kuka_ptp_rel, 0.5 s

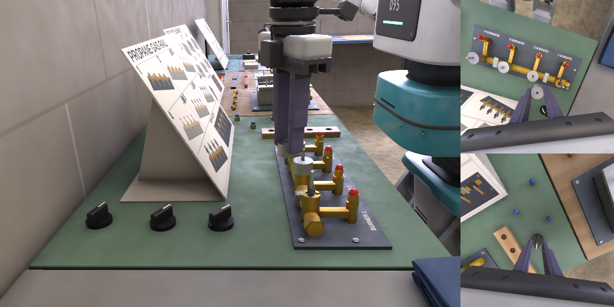R joints 123 59 -121 136 -81 77 108, 313 -228 59, 0 0 -100, -59 -80 0, 26. L joints 104 55 -90 123 102 -94 95, 368 207 114, 1 -1 -100, -43 90 -2, 31. Torso joints 294. Base. Camera 431 757 316, 5 -93 -37, -100 -4 -3

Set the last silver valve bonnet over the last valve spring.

L: PTP_REL {A1 1.70, A2 11.94, A3 2.61, A4 1.55, A5 1.85, A6 -5.49, A7 -10.54}
L: GRIP(20.9)
